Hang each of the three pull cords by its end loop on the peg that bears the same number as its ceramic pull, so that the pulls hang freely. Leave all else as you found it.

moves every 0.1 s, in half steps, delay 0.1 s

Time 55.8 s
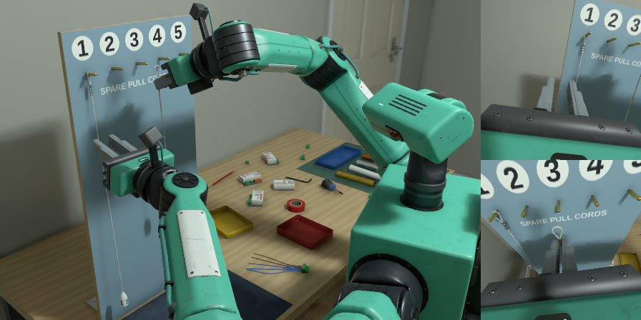C524 R459565492429543555561500579006e548565537 L438582453428482567568500573022e503607329

hold
hold
hold
hold
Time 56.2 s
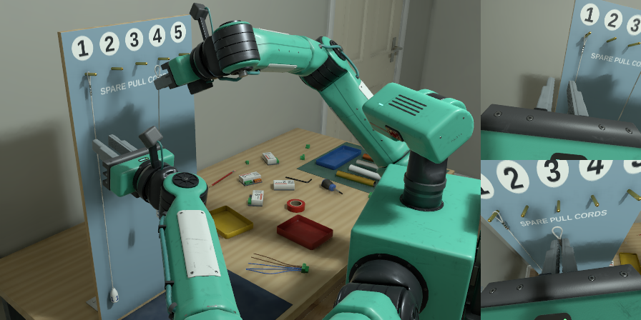C524 R459565492429543555561500579006e548565537 L438582453428482567568500573022e503607329

hold
hold
hold
hold
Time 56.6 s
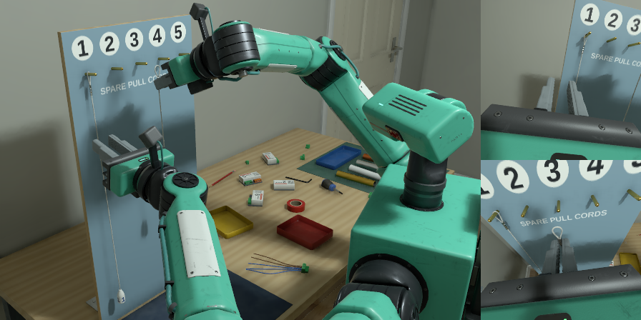C524 R459565492429543555561500579006e548565537 L438582453428482567568500573022e503607329

hold
hold
hold
hold
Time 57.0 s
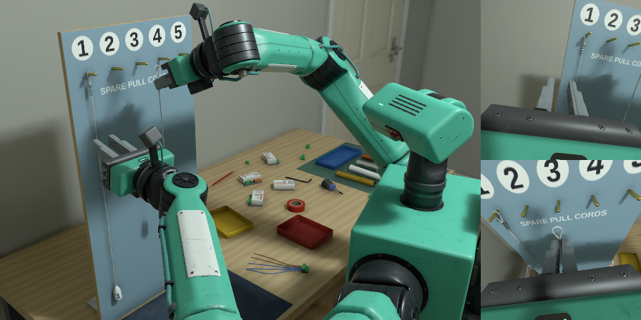C524 R459565492429543555561500579006e548565537 L438582453428482567568500573022e503607329

hold
hold
hold
hold
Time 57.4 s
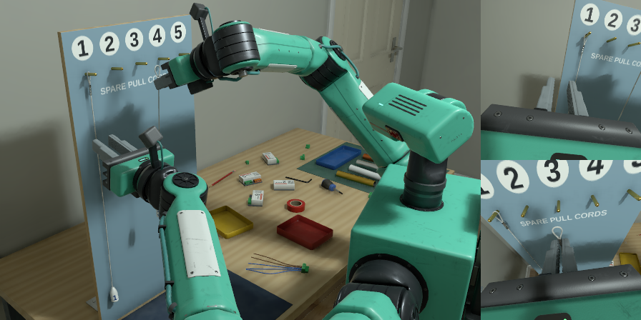C524 R459565492429543555561500579006e548565537 L438582453428482567568500573022e503607329

hold
hold
hold
hold
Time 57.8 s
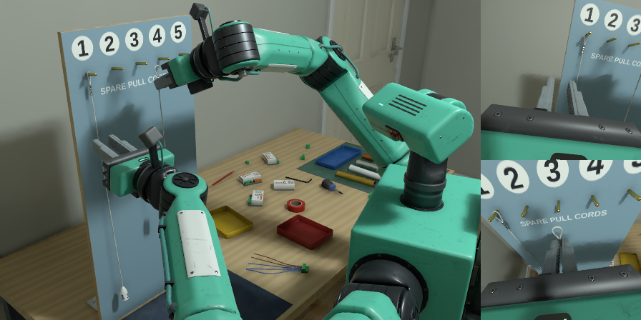C524 R459565492429543555561500579006e548565537 L438582453428482567568500573022e503607329

hold
hold
hold
hold
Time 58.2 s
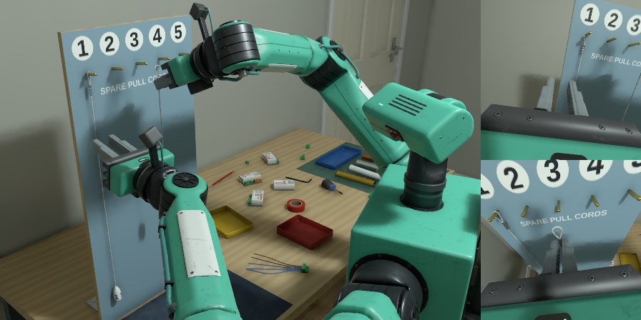C524 R459565492429543555561500579006e548565537 L438582453428482567568500573022e503607329

hold
hold
hold
hold
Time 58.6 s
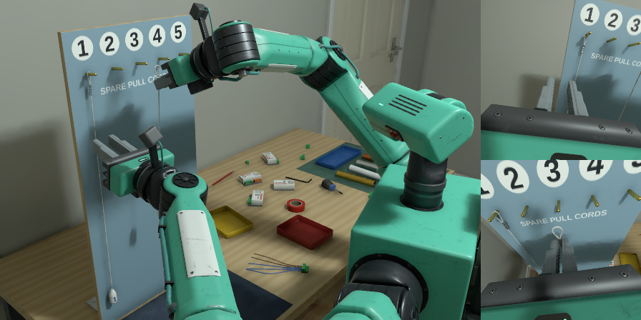C524 R459565492429543555561500579006e548565537 L438582453428482567568500573022e503607329

hold
hold
hold
hold
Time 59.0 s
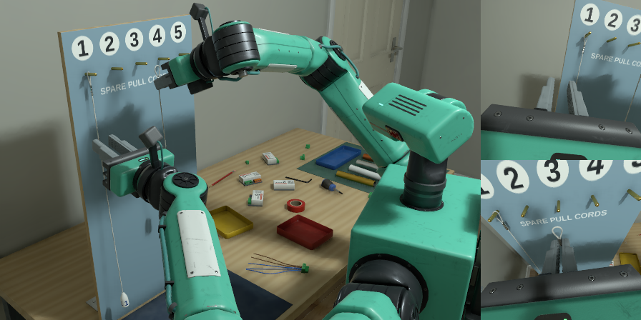C524 R459565492429543555561500579006e548565537 L438582453428482567568500573022e503607329

hold
hold
hold
hold
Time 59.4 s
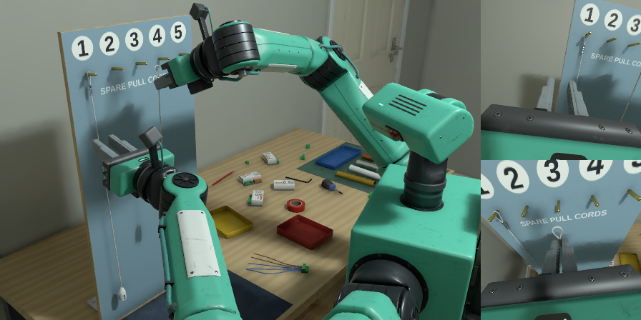C524 R459565492429543555561500579006e548565537 L438582453428482567568500573022e503607329

hold
hold
hold
R500498503
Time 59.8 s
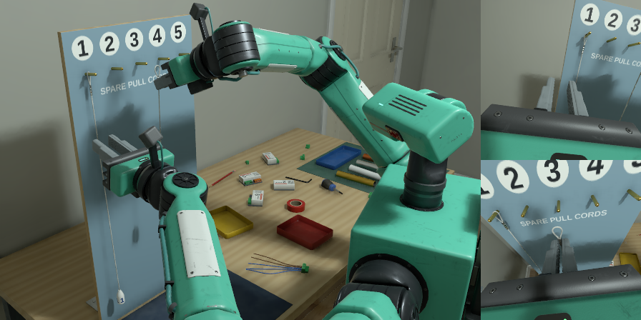C524 R459565492429543555561500579006e548565537 L438582453428482567568500573022e503607329

R497496508
R492496514
R489496519
R486496519
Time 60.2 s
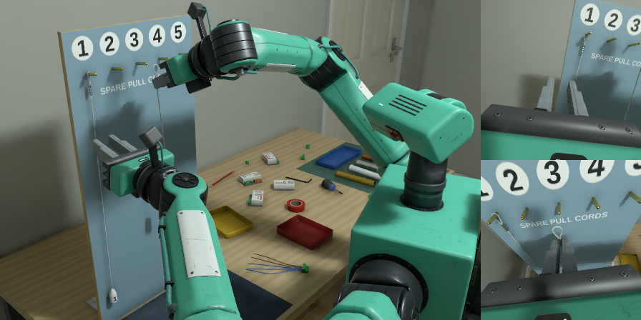C524 R458565494429544555561500579006e547566538 L438582453428482567568500573022e503607329

R487496518
R488498516
R488498516
R486500515
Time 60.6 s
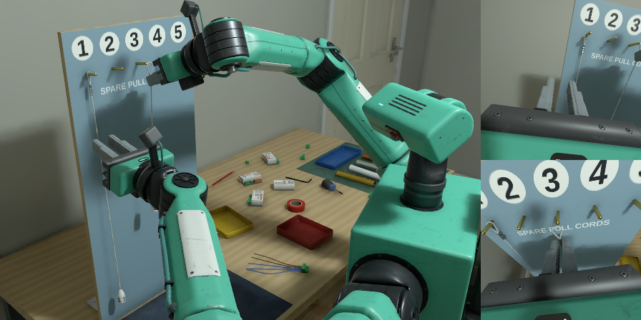C524 R454565497429544555561500579006e546567539 L438582453428482567568500573022e503607329

R486502515
R486502515
R489500514
R494500511
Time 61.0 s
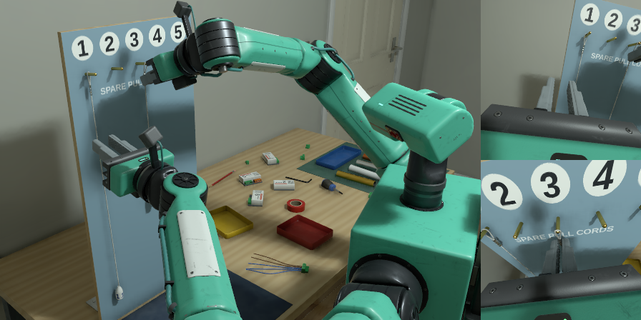C524 R450565500429543555561500579006e545568540 L438582453428482567568500573022e503607329

R496502509
hold
hold
hold
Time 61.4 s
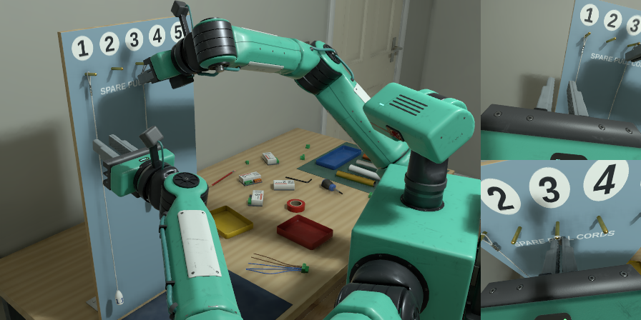C524 R450565501429543555561500579006e545568540 L438582453428481567568500573022e503607329

R500502503
L502498501
hold
hold
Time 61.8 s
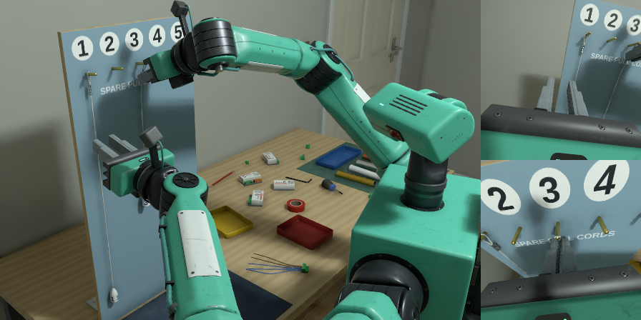C524 R449565501429543555561500579006e545568540 L438582453428482567568500573022e503607329

hold
hold
hold
hold
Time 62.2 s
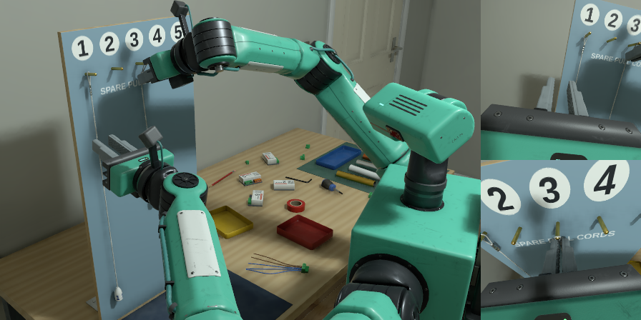C524 R449565501429543555561500579006e545568540 L438582453428482567568500573022e503607329

hold
hold
hold
hold
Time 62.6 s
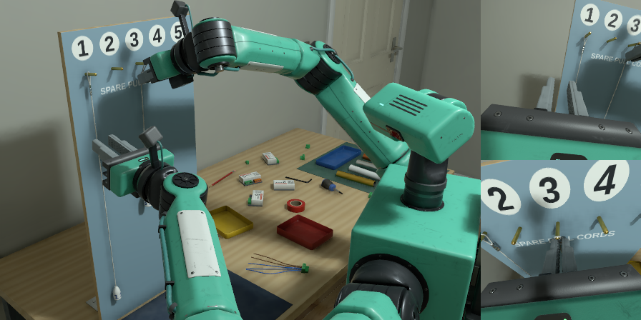C524 R449565501429543555561500579006e545568540 L438582453428482567568500573022e503607329

hold
hold
hold
hold
